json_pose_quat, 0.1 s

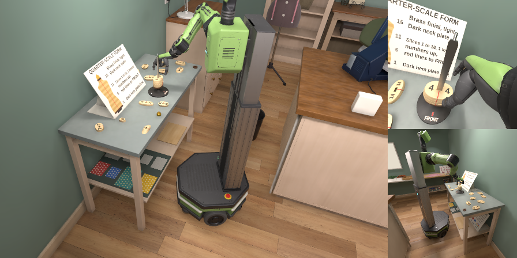R 365 -321 924, 23 20 -95, 81 -58 7, 50, tips 15 2 124, 15 91 125, 6 44 74, -10 40 66. Base. Camera 380 1326 1811, -12 -76 -64, -99 11 6
{"arm": {"position": [0.365, -0.321, 0.924], "rotation": [0.037, -0.877, -0.455, -0.151], "gripper": 0.050, "thumb": [0.015, 0.002, 0.124], "index": [0.015, 0.091, 0.125], "middle": [0.006, 0.044, 0.074], "ring": [-0.010, 0.040, 0.066]}, "base": [0.000, 0.000, 0.000]}

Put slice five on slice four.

{"arm": {"position": [0.365, -0.322, 0.928], "index": [0.015, 0.092, 0.125], "middle": [0.006, 0.043, 0.073]}}
